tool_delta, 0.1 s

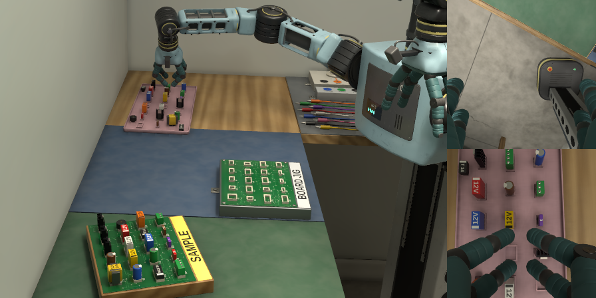R -137 662 2016, 2 91 41, 100 -1 -2, 11, tips 19 -14 129, 19 13 129, -19 13 129, -19 -13 129. L 355 400 1084, 0 100 0, -44 0 90, 112, tips 19 66 131, 19 -66 131, -19 -66 131, -19 66 131. Base. Camera 755, 2 40 91, 100 -5 0

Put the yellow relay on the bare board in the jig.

R539484529501501500504t500496501i500506502m500506502r500494502 L500500500500500500500 B500500500
